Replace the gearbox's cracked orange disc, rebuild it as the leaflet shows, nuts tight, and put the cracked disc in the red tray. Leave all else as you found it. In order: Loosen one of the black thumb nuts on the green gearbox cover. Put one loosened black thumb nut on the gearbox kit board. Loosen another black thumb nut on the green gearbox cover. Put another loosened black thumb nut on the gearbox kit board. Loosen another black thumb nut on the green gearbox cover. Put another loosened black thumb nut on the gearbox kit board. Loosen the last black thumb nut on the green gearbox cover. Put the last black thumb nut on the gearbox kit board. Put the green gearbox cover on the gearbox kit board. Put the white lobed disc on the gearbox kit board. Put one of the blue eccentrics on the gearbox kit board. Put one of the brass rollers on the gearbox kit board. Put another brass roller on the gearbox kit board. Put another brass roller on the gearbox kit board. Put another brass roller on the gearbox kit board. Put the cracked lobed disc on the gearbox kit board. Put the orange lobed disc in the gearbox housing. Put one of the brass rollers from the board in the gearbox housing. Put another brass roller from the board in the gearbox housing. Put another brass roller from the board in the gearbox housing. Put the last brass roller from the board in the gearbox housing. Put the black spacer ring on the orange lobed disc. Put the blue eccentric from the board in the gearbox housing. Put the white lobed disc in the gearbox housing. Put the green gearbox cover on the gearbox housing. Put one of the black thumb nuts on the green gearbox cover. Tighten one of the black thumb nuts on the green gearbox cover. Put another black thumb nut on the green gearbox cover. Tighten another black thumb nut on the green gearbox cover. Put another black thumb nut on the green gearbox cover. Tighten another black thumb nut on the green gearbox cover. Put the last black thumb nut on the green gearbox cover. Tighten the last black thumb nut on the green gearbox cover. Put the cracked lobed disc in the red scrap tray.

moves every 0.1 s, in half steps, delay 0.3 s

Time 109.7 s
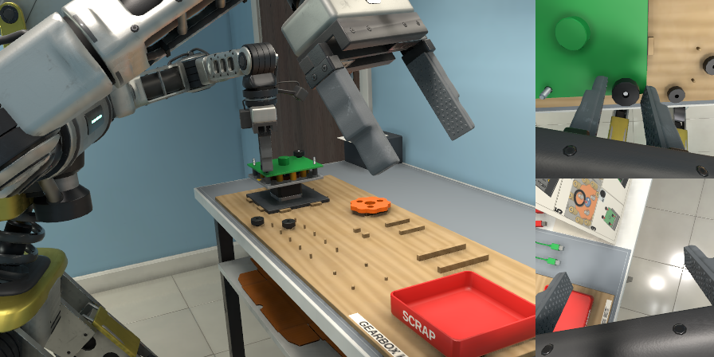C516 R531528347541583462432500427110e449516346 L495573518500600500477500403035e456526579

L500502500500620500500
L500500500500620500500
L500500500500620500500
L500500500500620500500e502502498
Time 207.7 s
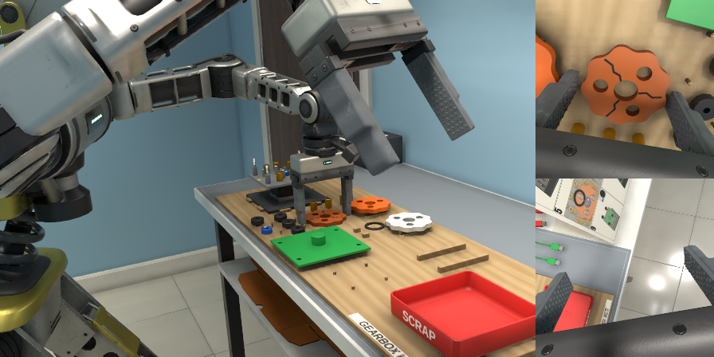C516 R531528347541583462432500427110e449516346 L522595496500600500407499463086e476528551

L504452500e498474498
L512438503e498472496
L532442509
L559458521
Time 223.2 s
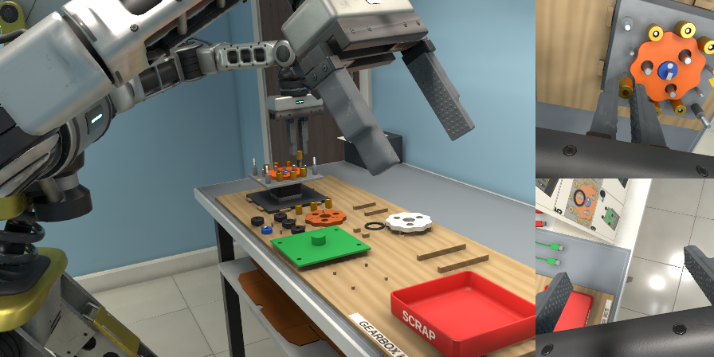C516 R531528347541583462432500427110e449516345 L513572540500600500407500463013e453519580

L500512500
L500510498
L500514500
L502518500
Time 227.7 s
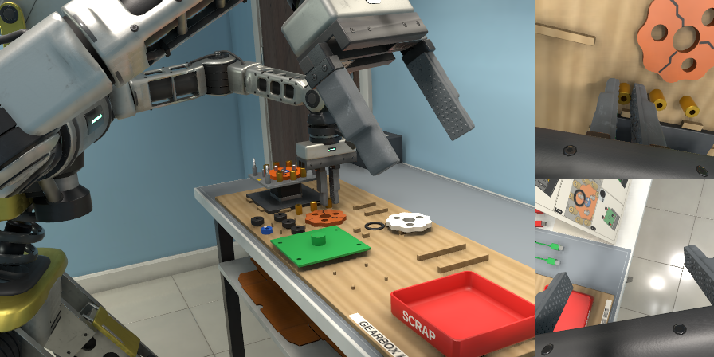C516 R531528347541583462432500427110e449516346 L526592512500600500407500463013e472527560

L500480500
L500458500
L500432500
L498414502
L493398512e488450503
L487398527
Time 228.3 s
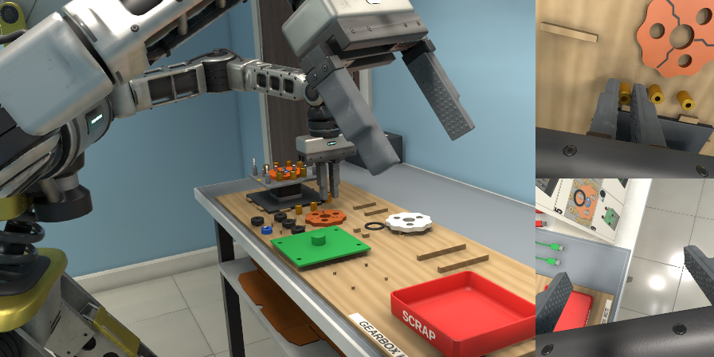C516 R531528347541583462432500427110e449516346 L526584512500600500407500463013e471523560

L471428559
L458468582
L458510580
L469536559
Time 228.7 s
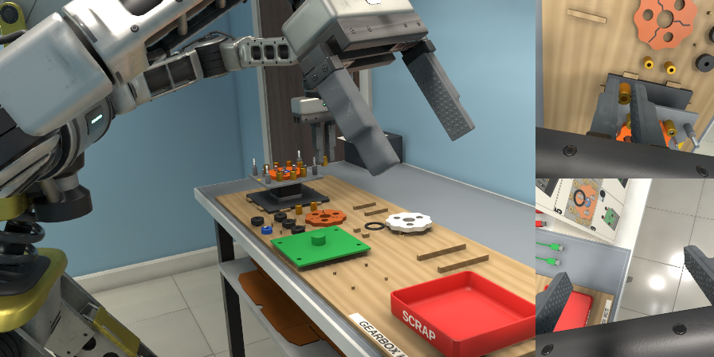C516 R531528347541583463432500427110e449516346 L524565516501600500407501463013e466515565

L485546531e479514525
L495538512
L500520502
hold
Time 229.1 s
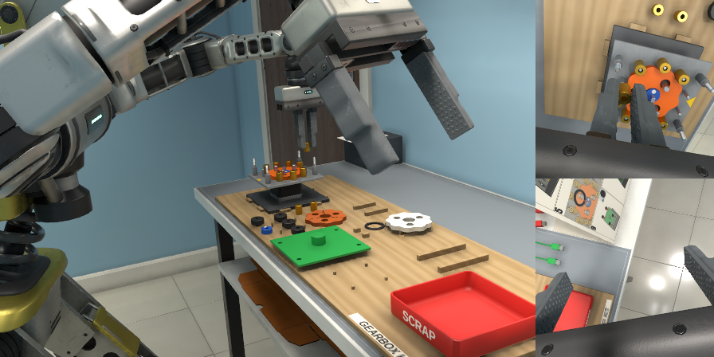C516 R531527347541583462432500426110e449516346 L516570532500600500407500463013e458518575

L500500500
hold
hold
L500506500
L500512500
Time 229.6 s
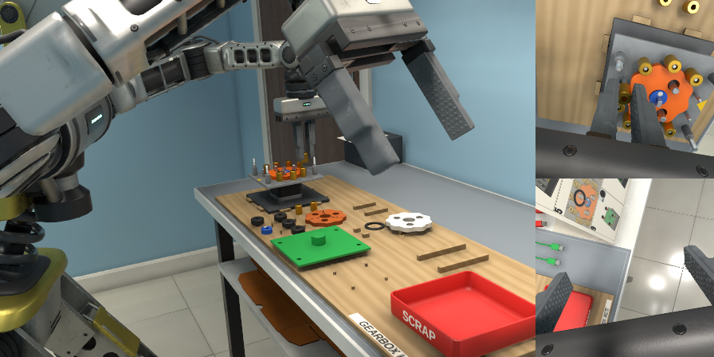C516 R531528347541583462432500427110e449516346 L516572532500600500407500463013e458519575

L500512502
L500510500
L500514500
L500518500502500500500
L500518500
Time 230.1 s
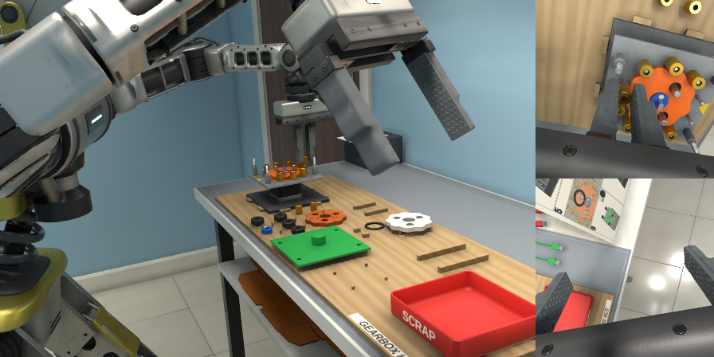C516 R531528347541583462432500427110e449516346 L516574532500600500407500463013e458520576

L500516500
L500510500
hold
hold
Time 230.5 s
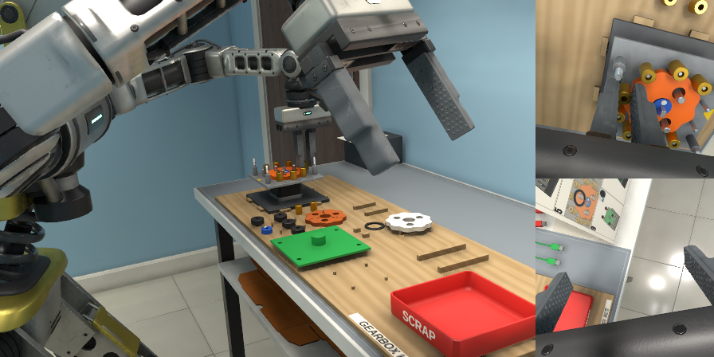C516 R531528347541583462432500427110e449516346 L516578532500600501407501463013e459521576

L500502500500500500514
L500502500500500500511
hold
hold
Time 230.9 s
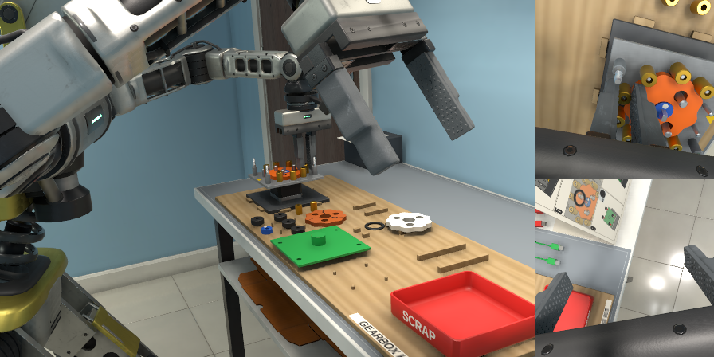C516 R531528347541583462432500426110e449516346 L516579532500600501407501463015e459521576

L500488500
L500468500
L501448488
L502434466
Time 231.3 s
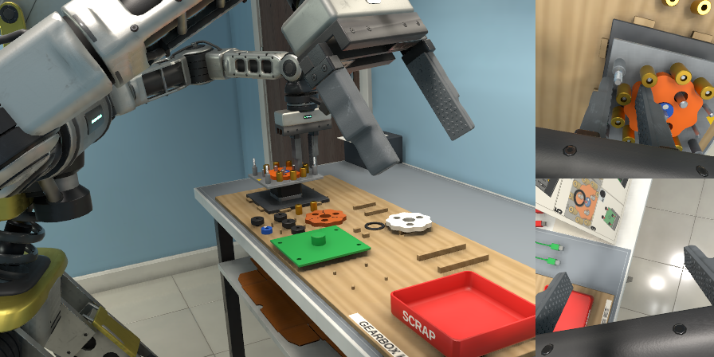C516 R531528347541583462432500427110e449516346 L516577532500600501407501463024e458521576

L505446438e526470465
L508478412e538476450
L506520412
L505556434
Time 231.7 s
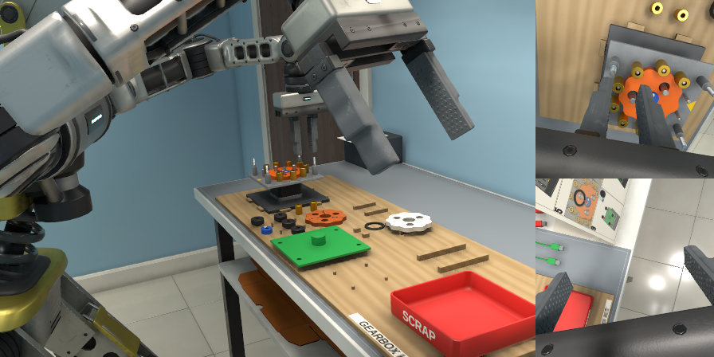C516 R531527347541583462432500427110e449516346 L517566523501600501407501463024e461516571

L504570464498500500500
L501560486
L500536496
hold
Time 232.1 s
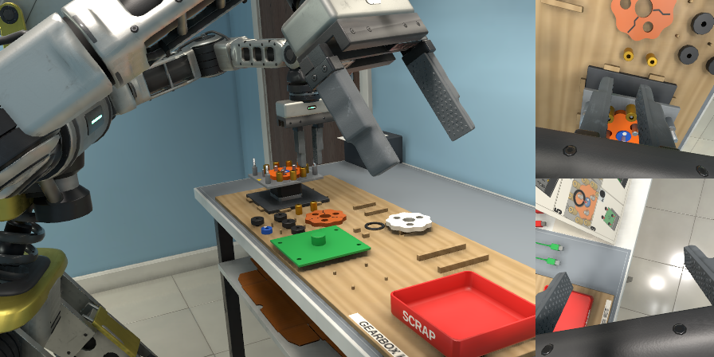C516 R531528347541583462432500427110e449516346 L517575511500600501407500463024e468518564

L500502500
hold
hold
L500520500
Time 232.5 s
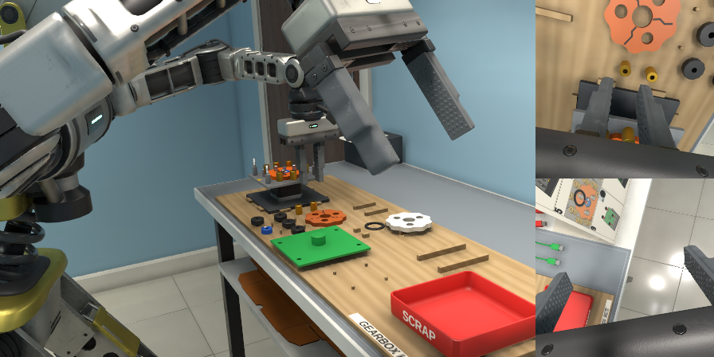C516 R531527347541583462432500426110e449516346 L517580510500600500407500463024e469521564

L500540500
L500550500e504514498
L500546500
L500536500
L500526500
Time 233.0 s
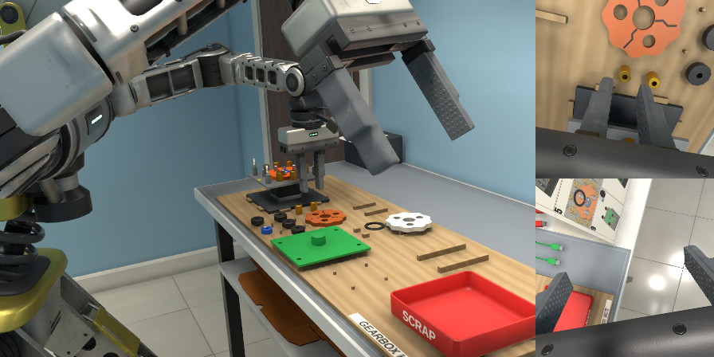C516 R531527347541583462432500426110e449516346 L517588510500600500407500463024e469523564

L502512500
L500504500
hold
hold
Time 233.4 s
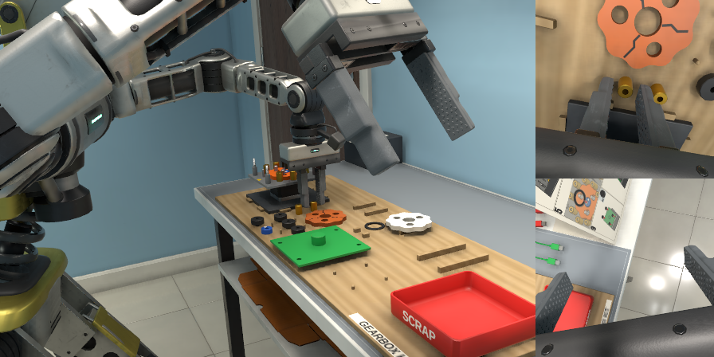C516 R531528347541583462432500427110e449516346 L517592510500600500407500463024e470526563

L500500500500500500476
hold
hold
hold
L500496500
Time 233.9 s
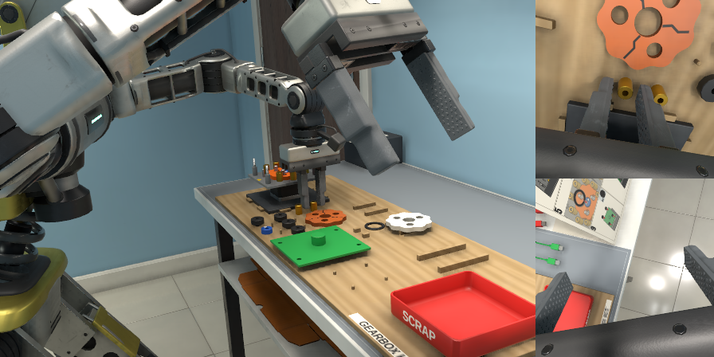C516 R531528347541583462432500427110e449516346 L517592510500600500407500463013e470526563

L500480500
L500460500
L500438500
L498418502
L492400508e486454505
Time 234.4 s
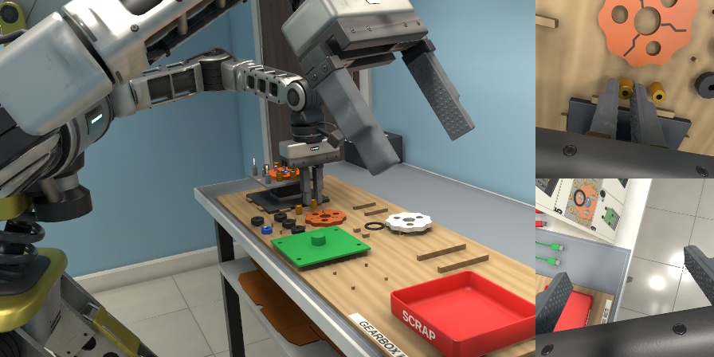C516 R531528347541583462432500427110e449516346 L517587510501600500407501463013e469524564

L481398517e477450513
L454422538
L427458561
L413484574
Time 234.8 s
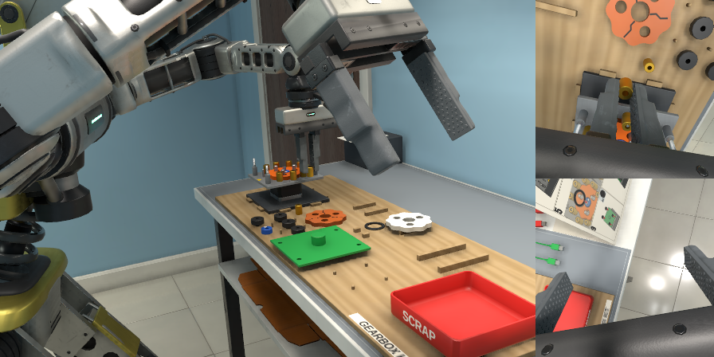C516 R531528347541583462432500426110e449516345 L514566513501600500407501463013e466515565

L415500572
L431524557
L452542540
L475546521
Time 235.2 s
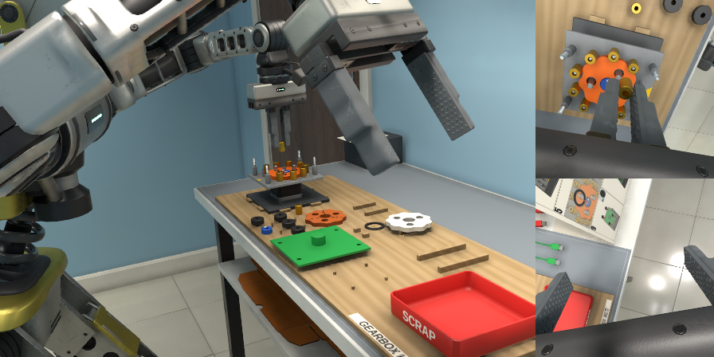C516 R531528347541583463432500426110e449516345 L499563526501600500407501463013e451515580

L492536508
L498520500
L500508500
hold
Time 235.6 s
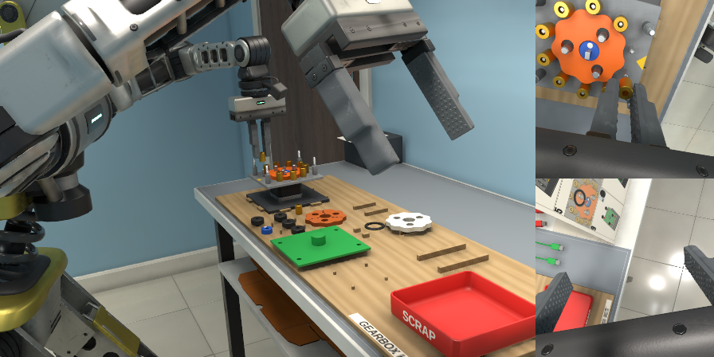C516 R531528347541583463432500427110e449516345 L493572532500600500407500463013e444520586

L500500500
hold
L500506500
L500510500e500496498
L500512500
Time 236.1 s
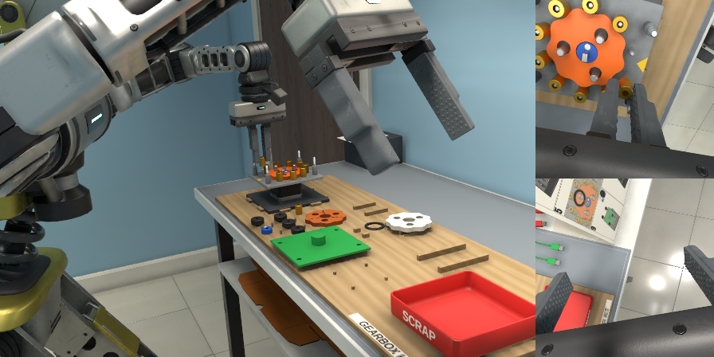C516 R531528347541583462432500427110e449516345 L492572532500600500407500463013e444520586

L500510500
L500514500
L500518500
L500518500
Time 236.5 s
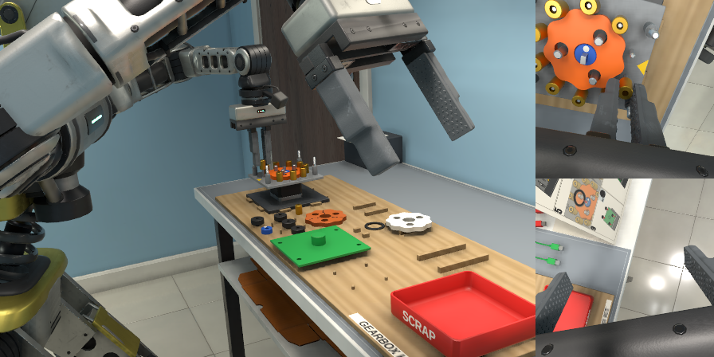C516 R531527347541583462432500427110e449516346 L492575532500600500407500463013e444520586

L500516500
hold
L500504500
hold
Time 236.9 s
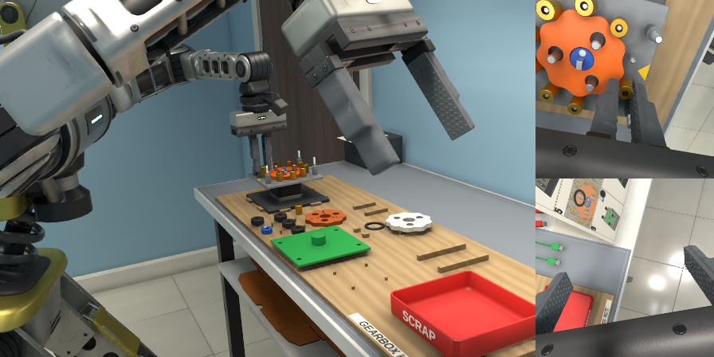C516 R531527347541583462432500426110e449516346 L492578532500600500407500463013e445522586

hold
L500502500500500500514
L500502500500500500511
hold
hold
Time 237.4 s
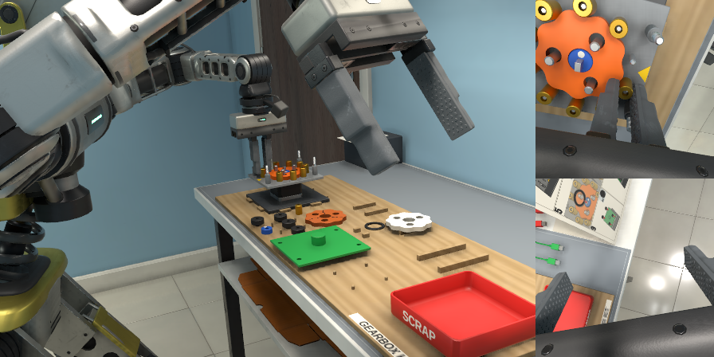C516 R531528347541583462432500426110e449516346 L492579532500600500407500463026e445522586

L500488500
L500470500
L506450492
L517436477
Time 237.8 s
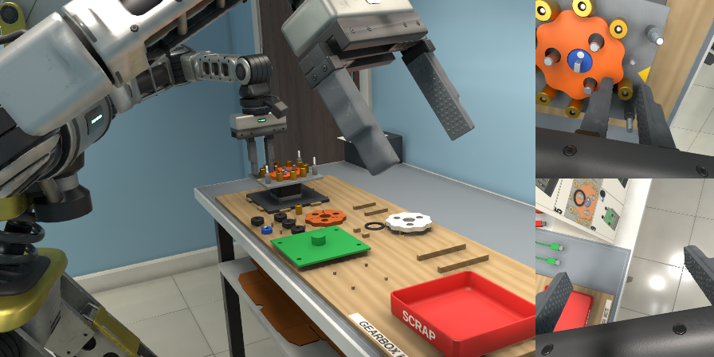C516 R531528347541583462432500427110e449516346 L492577532501600500407501463024e444522586

L532444455
L547468432e565466445
L558494416
L562510411
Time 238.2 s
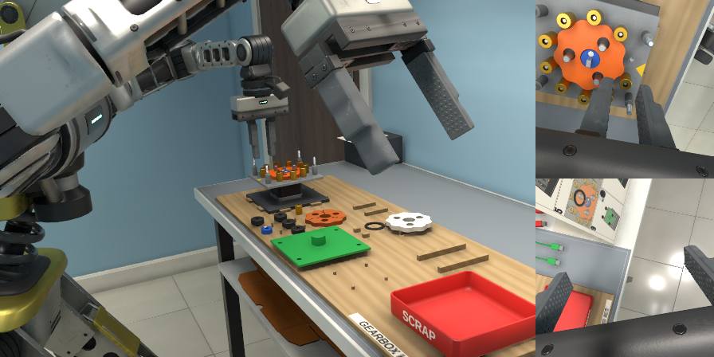C516 R531527347541583462432500427110e449516346 L497566525501600500407501463024e449517582

L553532424
L536560450
L519568475
L506556490
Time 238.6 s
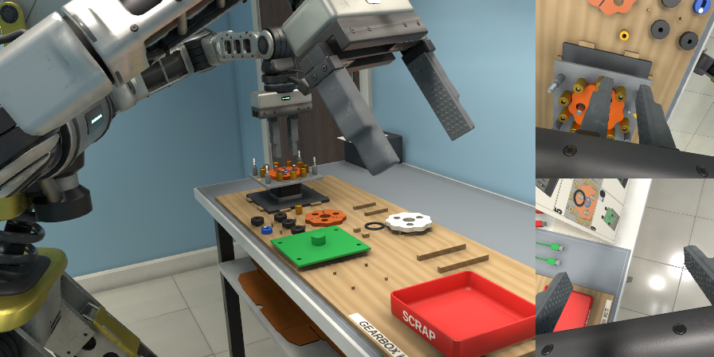C516 R531528347541583462432500427110e449516346 L509569508500600500407500463024e465514567

L500534498
L500516500
L500504502
hold
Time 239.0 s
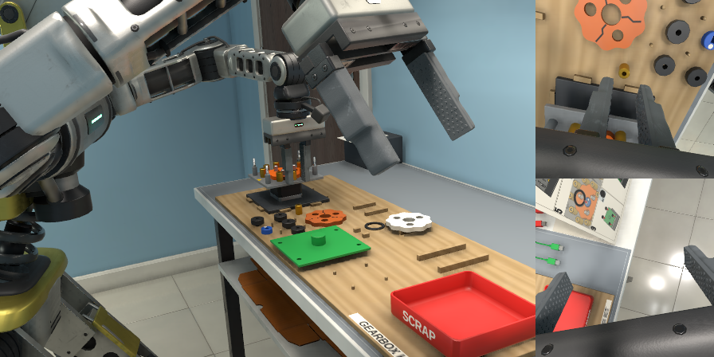C516 R531528347541583462432500426110e449516346 L510580506500600500407500463024e468520564

hold
L500520502e502502498
L500540502e502510500
L500548500
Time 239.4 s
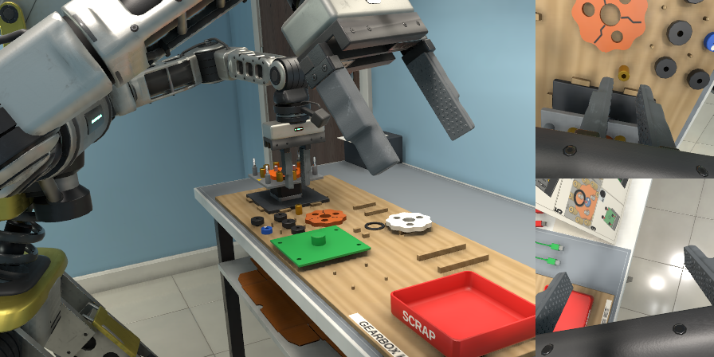C516 R531527347541583462432500426110e449516346 L510580506501600500407500463024e468520565

L500544500
L500536500
L500526500
L500514500
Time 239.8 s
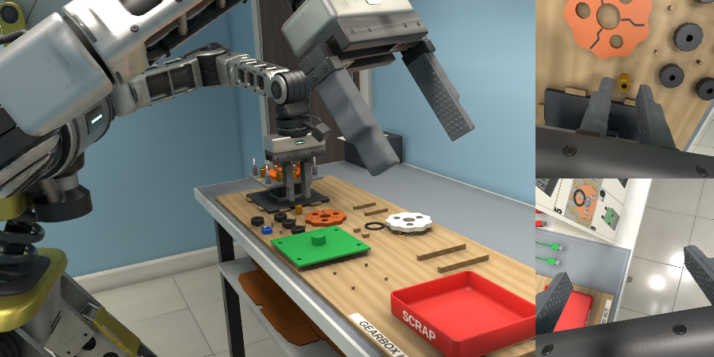C516 R531528347541583462432500427110e449516346 L510589506500600500407500463024e469523564

hold
hold
L500500500500500500476
hold
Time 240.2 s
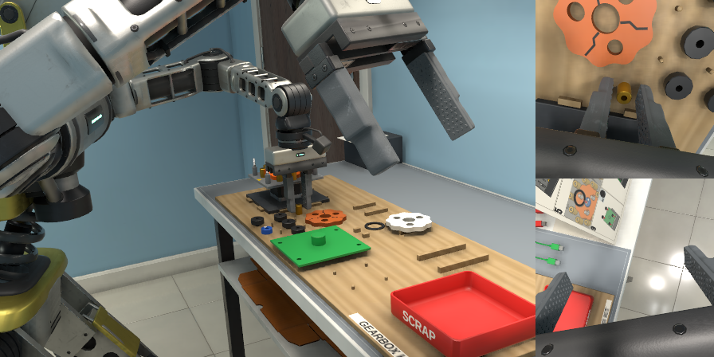C516 R531528347541583462432500427110e449516346 L510592506500600500407500463024e469525564

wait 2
L500496500
L500484500
L500466500
L500448500
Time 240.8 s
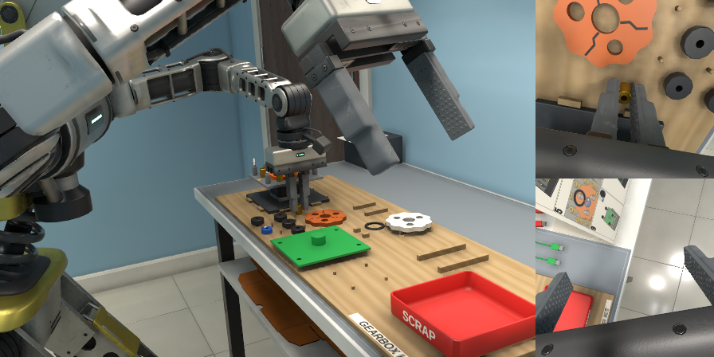C516 R531528347541583462432500426110e449516346 L510592506500600500407500463012e469525564

L500432500
L500414502e490460502
L494406510e486450501
L477416529
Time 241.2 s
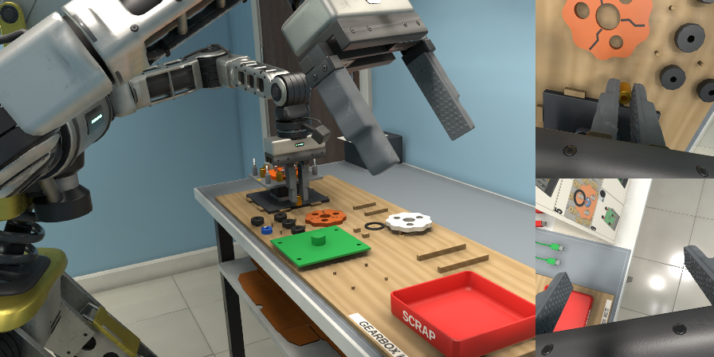C516 R531528347541583462432500427110e449516346 L510584506501600500407500463012e468521565

L458436550
L445468564
L443496566
L456524552
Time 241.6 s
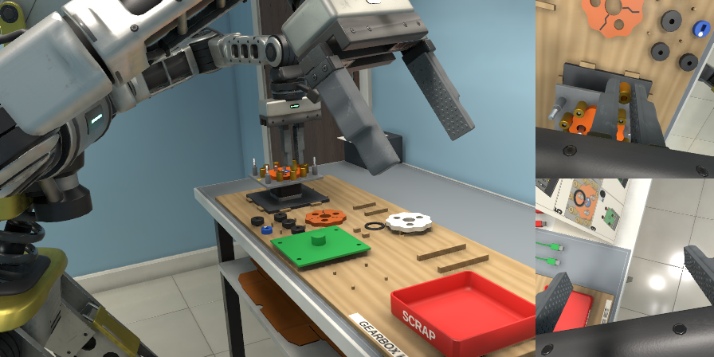C516 R531528347541583463432500427110e449516345 L507566510501600500407501463012e462513570

L472542535
L487544517
L496532506
L500516500
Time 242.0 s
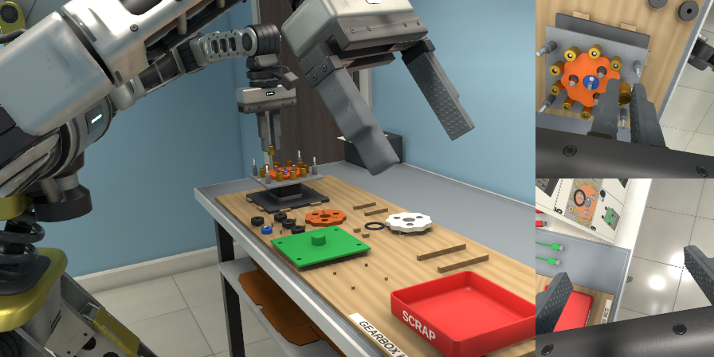C516 R531527347541583463432500426110e449516346 L496568523501600500407501463012e452517580

hold
hold
hold
L500506500
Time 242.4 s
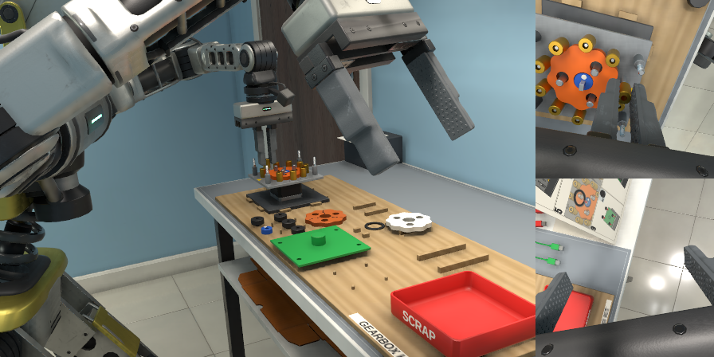C516 R531528347541583462432500427110e449516345 L496572524500600500407500463012e451519581

L500512500
L500512500
L500510500
L498514500
L498518500
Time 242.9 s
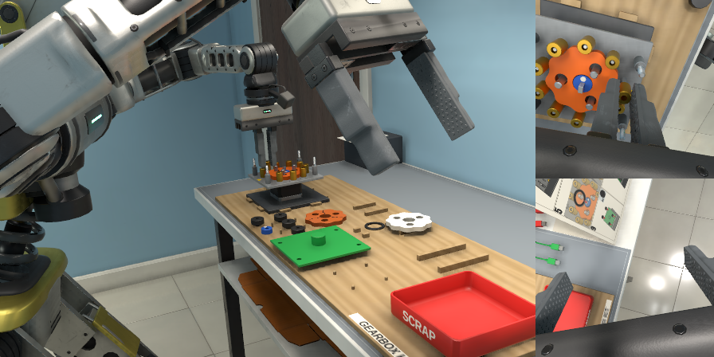C516 R531528347541583462432500426110e449516346 L496574524501600500407501463012e451519581

L500518500e502500498
L500516500
L500508500502500500500
L500504500
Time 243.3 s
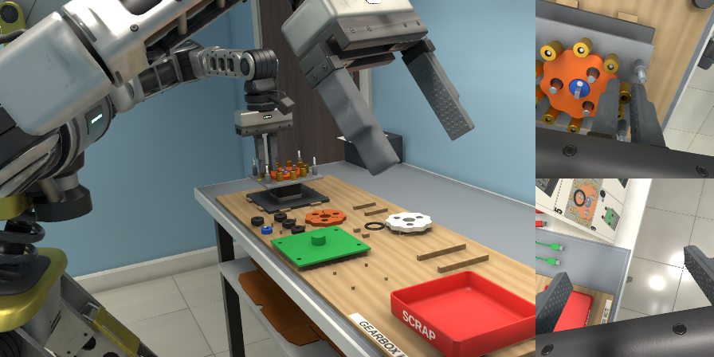C516 R531527347541583462432500426110e449516345 L496577524500600500407500463012e452520581

hold
hold
L500502500500500500515
L500502500500500500512
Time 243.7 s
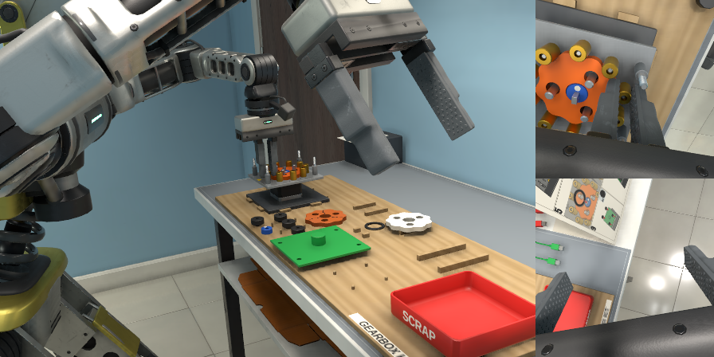C516 R531528347541583462432500426110e449516345 L496578524500600501407501463012e452520581

hold
hold
L500486500
L500466500
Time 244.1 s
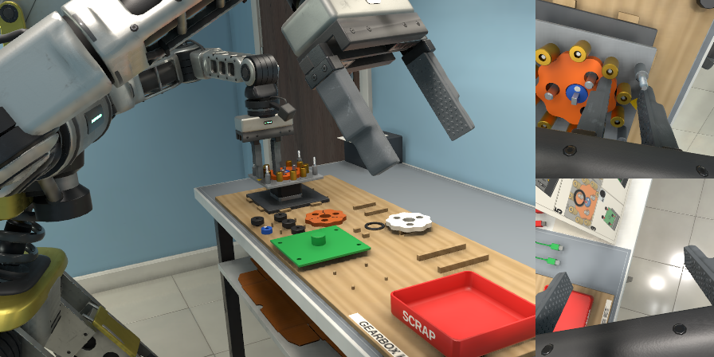C516 R531528347541583462432500427110e449516345 L496579524500600501407501463024e452520581

L510446490500492500500
L529436475500478500500
L554446454500462500500
L575472435500448500500e565472427
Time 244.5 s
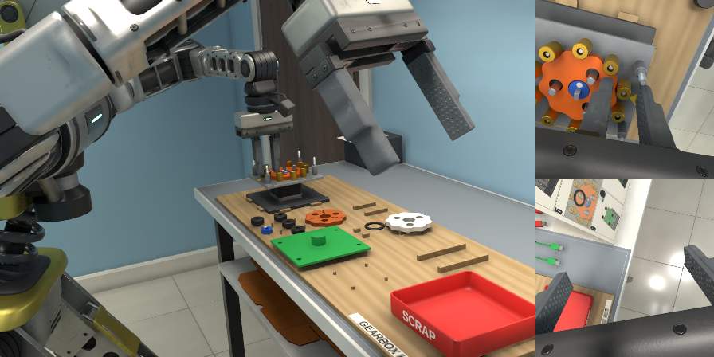C516 R531527347541583462432500427110e449516345 L496574524500600501407501463024e452518580

L588492422500438500500e572478411
L594500416500432500500e570488401
L596502414498430498500e567496391
L598502414500430498500e559504381
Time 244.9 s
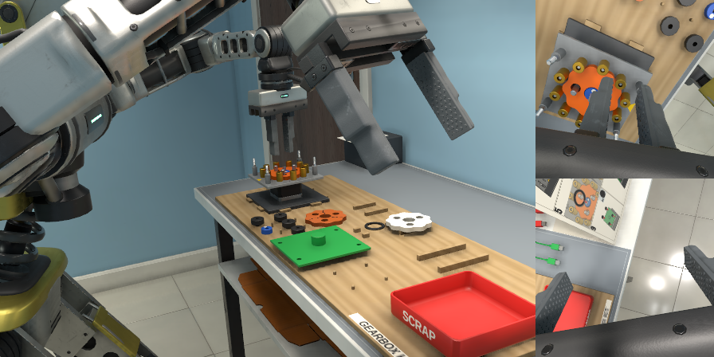C516 R531528347541583462432500427110e449516346 L508565513500600501423500436024e465512565

L592506420500434498500e549510378
L581514428500442498500e535518383
L571524439500450498500e525528389
L552554456500464498500e518540417
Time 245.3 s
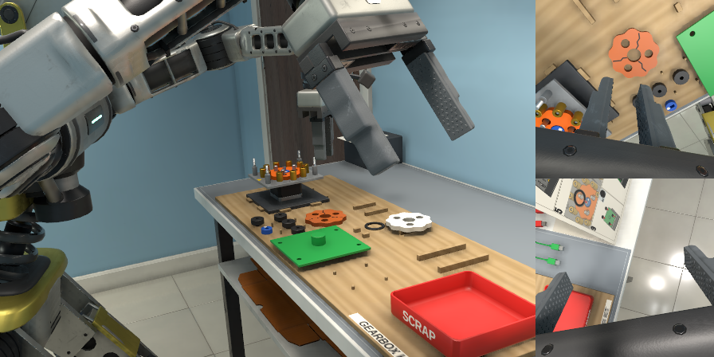C516 R531527347541583462432500427110e449516346 L528565494499600501464500407024e477512540

L533578473500478496500
L516576491500488498500
L506554498
L502528500
